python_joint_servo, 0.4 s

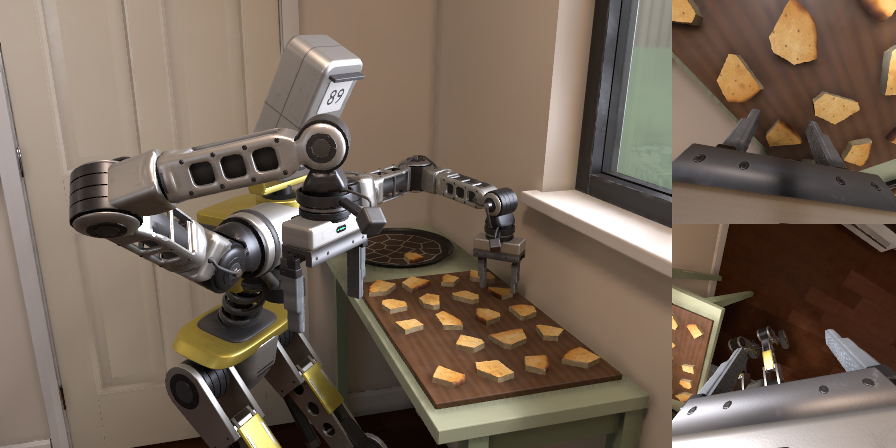R joints -12 125 35 98 -52 102 -146, 357 -345 317, 0 0 -100, -13 -99 0, 110. L joints 97 83 -100 111 -93 86 -66, 377 406 60, 4 3 -100, -100 6 -3, 66. Torso joints 275. Base. Camera 729 -940 650, -49 82 -31, 86 51 -2
right.servo_j([-0.204, 2.186, 0.617, 1.713, -0.905, 1.787, -2.541])
right.gripper.move(0.110)
left.servo_j([1.700, 1.449, -1.743, 1.935, -1.616, 1.506, -1.148])
left.gripper.move(0.066)
torso.move(0.275)
base.move(0.000, 0.000, 0.000)

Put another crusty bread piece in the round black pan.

right.servo_j([-0.203, 2.187, 0.618, 1.710, -0.903, 1.790, -2.541])
left.servo_j([1.705, 1.206, -1.786, 1.762, -1.597, 1.451, -1.462])
torso.move(0.274)
